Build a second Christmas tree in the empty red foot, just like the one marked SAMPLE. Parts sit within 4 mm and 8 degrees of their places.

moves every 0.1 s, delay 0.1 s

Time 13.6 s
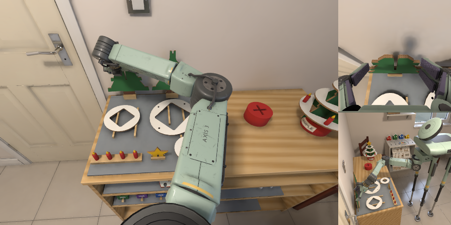C544 R446601421496573568600500506116e527567335 E497546

R500500500500500500473
hold
hold
hold
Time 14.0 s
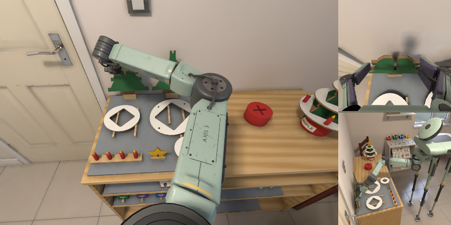C544 R446601421496573568600500506107e527567335 E497546

hold
hold
hold
hold
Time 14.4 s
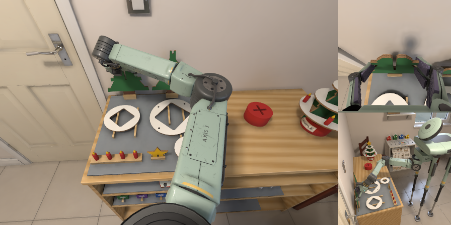C544 R446601421496573568600500506096e527567335 E497546

R500500500500500500490
R500497500
R500494500
R500486500
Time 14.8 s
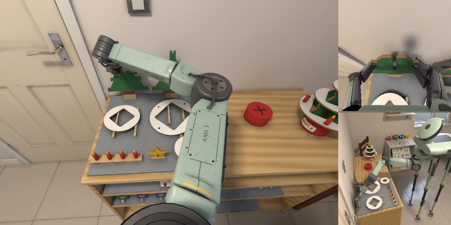C544 R446601421496573568600500506096e527567335 E497546

R500480500
R500476499
R500474499
R500479500
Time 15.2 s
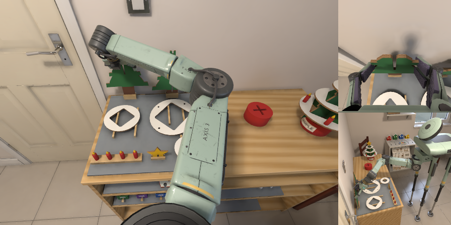C544 R446592420496573568600500506096e526564335 E497546

R500487500
hold
R499498500
hold
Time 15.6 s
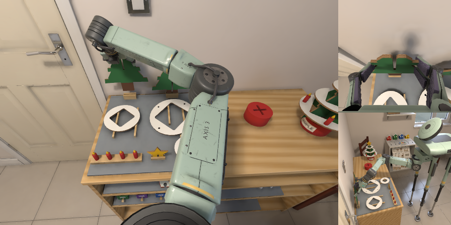C544 R446588421496573568600500506096e525560335 E497546

hold
R506500496
R515500492
R528499485
R538499479
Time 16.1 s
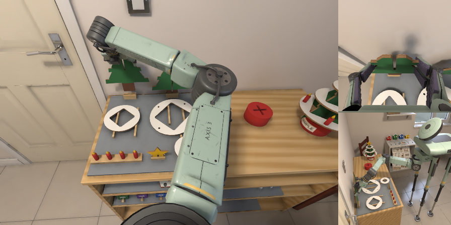C544 R448588419496573568600500506096e528560334 E497546

R547498475
R550497475
R552496477
R553496478
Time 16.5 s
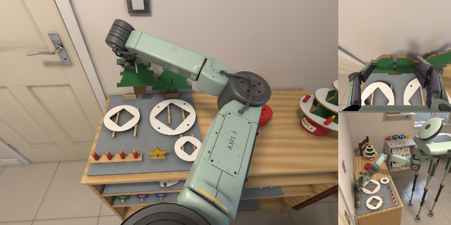C544 R465587410495573568600500507096e546561326 E497546

R553496480
R555495482
R554495485
R556494486
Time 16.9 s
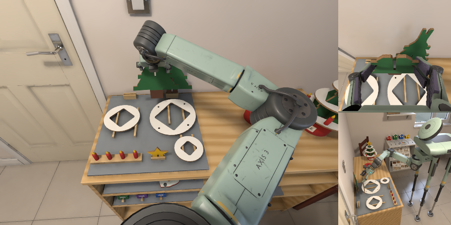C544 R487585402495573568600500507096e563563312 E497546

R556494487500500500500
R555494489
R556494491
R555495492
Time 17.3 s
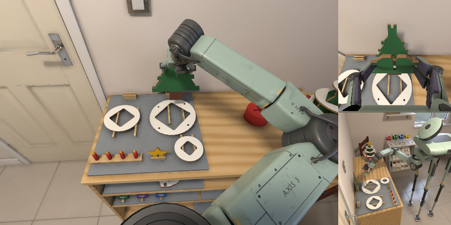C544 R510582396495573568600500507096e576567296 E497546

R556496493
R557496494
R556496495
R555497495
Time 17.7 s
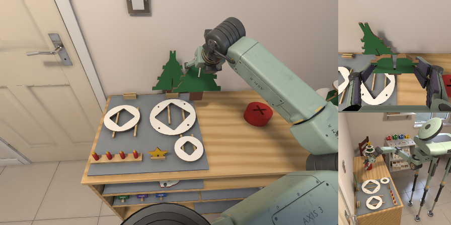C544 R533581393495573568600500507096e583570283 E497546

R556498496500501500500e507514480
R558499496
R557500496
R556502495
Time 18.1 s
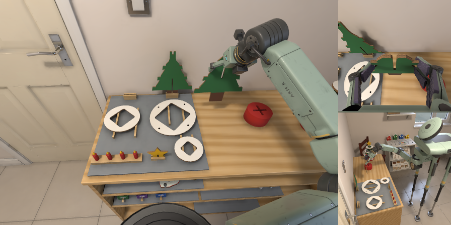C544 R556580392495573568600501506096e586576274 E497546

R555503495
R556504495
R556505494
R555507492
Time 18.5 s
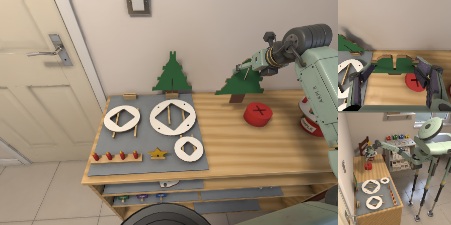C544 R579581390495573568600501506096e588579268 E497546

R553509492501501500500
R548509492
R537507494
R524504496500500500500
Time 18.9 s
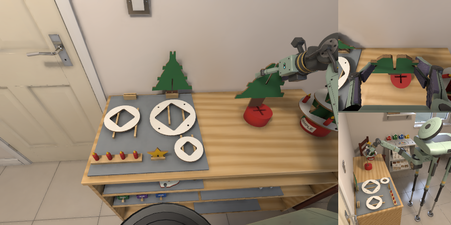C544 R601585387495573569600501506096e588581265 E497546

R511502498
hold
hold
hold
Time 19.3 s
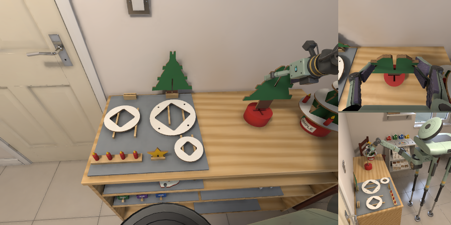C544 R607586386495573569600501506096e588581265 E497546

hold
R499501501
R498503501499500499500
R497506501
R497508500499499499500
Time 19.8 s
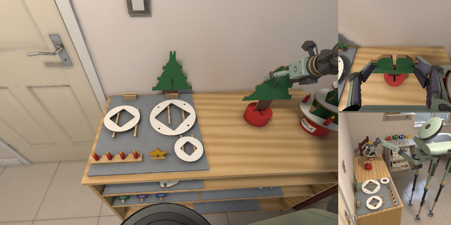C544 R607586386495573568600501506096e588581265 E497546

R499510500
R500512500
R500514500
R499517500
